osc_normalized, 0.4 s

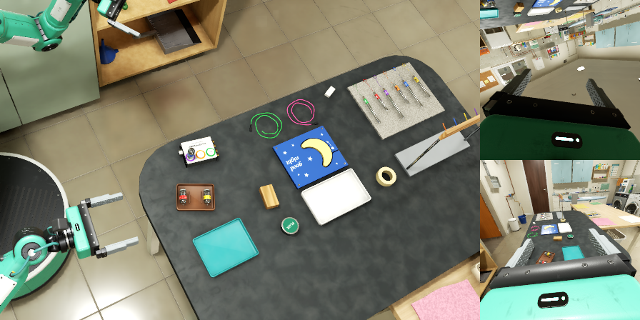R 573 -236 1160, 90 44 -7, 45 -89 14, 110. L 532 360 1164, 94 -33 -7, 33 85 41, 110. Camera 666 -633 2340, 12 44 -89, 98 7 17

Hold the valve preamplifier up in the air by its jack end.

[0.001, 0.023, -0.013, -0.019, 0.008, 0.014, -0.21, 0.023, -0.026, -0.024, 0.031, 0.005, -0.041, -0.82]
